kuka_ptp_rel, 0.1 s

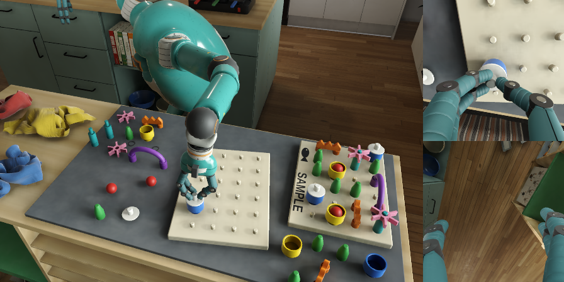R joints 141 111 -81 117 119 -111 -30, 364 -377 1057, 0 1 -100, 32 95 1, 126, tips 0 -75 146, 12 74 147, -12 74 147. L joints 125 127 -102 54 106 -95 -87, 256 776 948, 9 -4 -100, -76 64 -9, 5, tips 0 11 145, 12 -9 146, -12 -13 146. Torso joints 370. Base. Camera 489 1354 1661, -33 -68 -65, -89 45 -2

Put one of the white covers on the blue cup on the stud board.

L: GRIP(10.1)
L: SET_thumb({thumb_x 0.0, thumb_y 1.8, thumb_z 0.2})
L: SET_index({index_x 0.0, index_y -1.6, index_z 0.2})
L: SET_middle({middle_x 0.0, middle_y -1.8, middle_z 0.2})
